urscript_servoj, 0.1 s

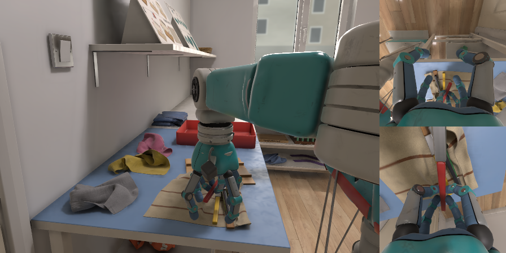R joints 98 13 -74 75 91 -89 -34, 442 71 72, 0 1 -100, -44 90 0, 17, tips 0 -15 122, 14 0 122, 0 15 122, -14 0 122. L joints 93 67 -77 114 -80 86 112, 432 228 112, 0 0 -100, 71 70 0, 69, tips 0 42 123, 41 0 123, 0 -41 123, -41 0 123. Torso joints 297. Base. Camera 398 663 371, 17 -95 -24, -98 -18 0
servoj([1.7190, 0.2243, -1.2839, 1.3090, 1.5873, -1.5545, -0.5968]) # right
rq_move(221) # right
set_thumb([0.000, -0.015, 0.122]) # right
set_index([0.014, 0.000, 0.122]) # right
set_middle([0.000, 0.015, 0.122]) # right
set_ring([-0.014, 0.000, 0.122]) # right
servoj([1.6307, 1.1703, -1.3371, 1.9978, -1.3878, 1.4970, 1.9494]) # left
rq_move(115) # left
set_thumb([0.000, 0.042, 0.123]) # left
set_index([0.041, 0.000, 0.123]) # left
set_middle([0.000, -0.041, 0.123]) # left
set_ring([-0.041, 0.000, 0.123]) # left
set_torso([0.297])
set_base([0.000, 0.000, 0.0000])

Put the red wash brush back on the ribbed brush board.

servoj([1.7202, 0.2461, -1.2767, 1.3386, 1.5903, -1.5613, -0.6054]) # right
rq_move(250) # right
set_thumb([0.000, -0.008, 0.118]) # right
set_index([0.003, 0.000, 0.116]) # right
set_middle([0.000, 0.005, 0.117]) # right
set_ring([-0.003, 0.000, 0.116]) # right
rq_move(113) # left
set_index([0.042, 0.000, 0.123]) # left
set_middle([0.000, -0.042, 0.123]) # left
set_ring([-0.042, 0.000, 0.123]) # left
set_base([0.000, 0.000, 0.0002])
